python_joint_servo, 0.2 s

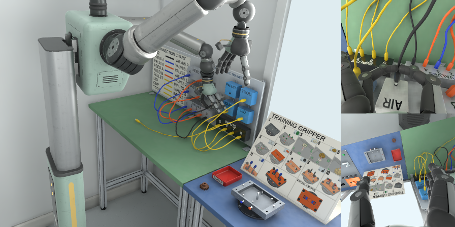R joints 151 44 -136 108 -81 38 51, 479 -313 1337, 0 0 -100, 0 100 0, 126, tips 0 -75 145, 23 74 147, 0 74 147, -23 74 147. L joints 91 9 -115 62 -60 11 68, 652 48 1018, 8 -10 -99, -17 98 -12, 0, tips 0 10 129, 23 -103 128, 0 -8 130, -23 -106 126. Torso joints 912. Base. Camera -313 -1207 1707, 46 78 -42, 88 -48 6
right.servo_j([2.636, 0.763, -2.370, 1.892, -1.405, 0.671, 0.883])
right.gripper.move(0.126)
right.move_thumb(0.000, -0.075, 0.145)
right.move_index(0.023, 0.074, 0.147)
right.move_middle(0.000, 0.074, 0.147)
right.move_ring(-0.023, 0.074, 0.147)
left.servo_j([1.590, 0.150, -2.003, 1.087, -1.055, 0.197, 1.182])
left.gripper.move(0.000)
left.move_thumb(0.000, 0.010, 0.129)
left.move_index(0.023, -0.103, 0.128)
left.move_middle(0.000, -0.008, 0.130)
left.move_ring(-0.023, -0.106, 0.126)
torso.move(0.912)
base.move(0.000, 0.000, 0.000)

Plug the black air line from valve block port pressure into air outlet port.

right.servo_j([2.635, 0.763, -2.370, 1.891, -1.405, 0.671, 0.883])
left.servo_j([1.584, 0.134, -2.011, 1.042, -1.052, 0.215, 1.161])
left.move_thumb(0.000, 0.003, 0.124)
left.move_index(0.023, -0.103, 0.129)
left.move_middle(0.000, 0.004, 0.123)
left.move_ring(-0.023, -0.105, 0.127)
